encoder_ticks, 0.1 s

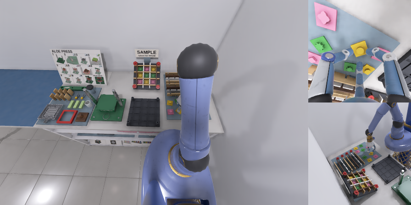R joints -23 27 -34 129 30 30 -121, 408 -40 57, 1 0 -100, 5 100 0, 37, tips 0 -26 147, 23 13 147, -23 13 146. Torso joints 524. Base. Head 1 57. Camera 10 153 735, 54 1 -84, 2 -100 0
1784,2358,1664,3519,2387,2395,670,37,0,-26,147,23,13,147,-23,13,146,524,0,0,2048,2064,2696

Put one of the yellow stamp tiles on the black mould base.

1788,2362,1668,3519,2391,2391,667,37,0,-27,146,23,13,147,-23,13,147,524,0,0,2048,2063,2696
